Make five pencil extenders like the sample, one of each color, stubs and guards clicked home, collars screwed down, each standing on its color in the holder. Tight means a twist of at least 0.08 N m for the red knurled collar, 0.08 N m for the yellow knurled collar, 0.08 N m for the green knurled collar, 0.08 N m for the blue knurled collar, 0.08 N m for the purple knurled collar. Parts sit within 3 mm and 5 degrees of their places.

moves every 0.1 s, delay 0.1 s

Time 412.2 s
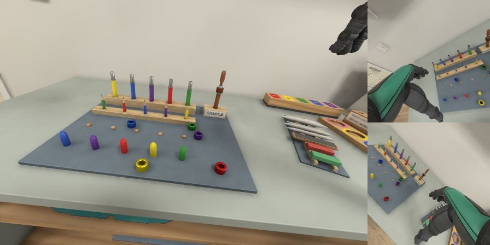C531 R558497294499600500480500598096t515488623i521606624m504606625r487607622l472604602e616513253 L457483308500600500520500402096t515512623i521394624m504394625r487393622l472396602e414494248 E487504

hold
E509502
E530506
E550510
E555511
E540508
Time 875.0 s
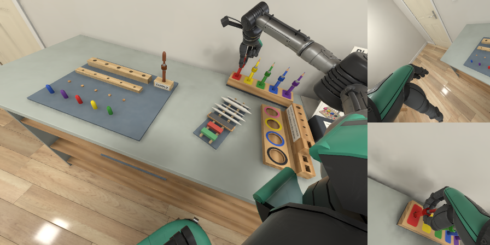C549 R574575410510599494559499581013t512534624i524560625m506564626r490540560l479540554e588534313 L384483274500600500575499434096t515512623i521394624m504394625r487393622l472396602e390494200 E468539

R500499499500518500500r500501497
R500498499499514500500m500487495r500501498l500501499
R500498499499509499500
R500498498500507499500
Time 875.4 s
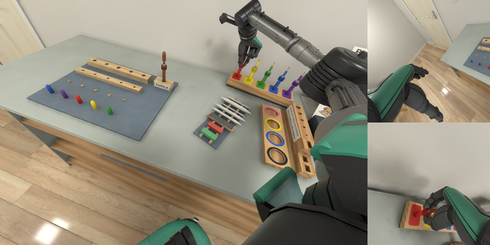C549 R574575410508599492574500567013t512534624i525559625m506564626r490541557l479541552e582534317 L384483274500600500575499434096t515512623i521394624m504394625r487393622l472396602e390494200 E468539

R500499499500497501500t508518494r500501499l500501499
R500499499500495501500
hold
Ri497491498r499502499
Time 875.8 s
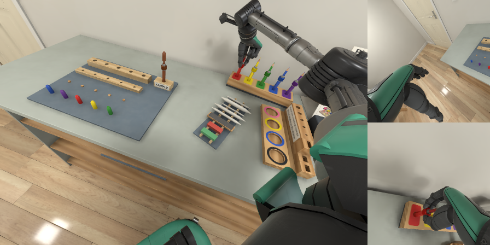C549 R574575410508599492573500568013t513534624i525560625m506563626r490542556l478542551e583534316 L384483274500600500575500434096t515512623i521394624m504394625r487393622l472396602e390494200 E468539

hold
R500499499500493500500
R500499499500481500500
R500500498500472500500
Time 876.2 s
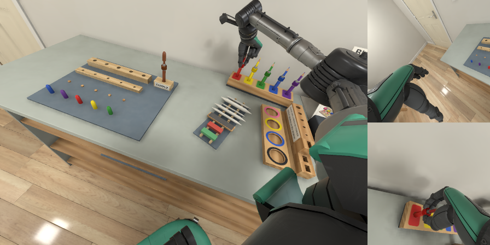C549 R574574410509599493564499577013t515533624i524560626m506563626r490543556l478542551e586534314 L384483274501600500575499434096t515512623i521394624m504394625r487393622l472396602e390494200 E468539

R500500498500469500500
R500500499500475500500
Rt501518494i498489496m500490496
hold
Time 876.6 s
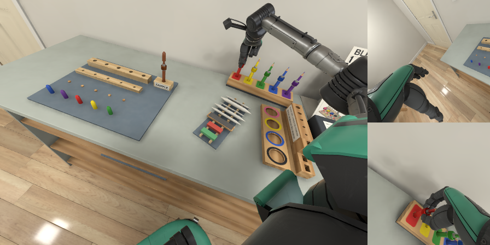C549 R574574410511599497536499593013t518533624i524561626m505561625r490543556l478542551e593534309 L384483274500600500575500434096t515512623i521394624m504394625r487393622l472396602e390494201 E468539

hold
Rt500518494
Rt499517494
Rt500508497i499495498m500496498
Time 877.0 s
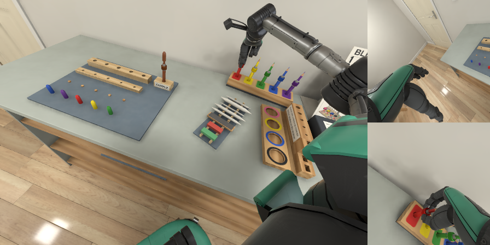C549 R574574410511599497536499593013t517533624i524560626m505561626r490543556l478542551e593534309 L384483274500600500575499434096t515512623i521394624m504394625r487393622l472396602e390494201 E468539

R500499500500499500500t501500500i500501500m500499500
R500498500t501499500m500501500
Rt501499500i500502500m500502500
R500494500t500498500i500502500m500503500
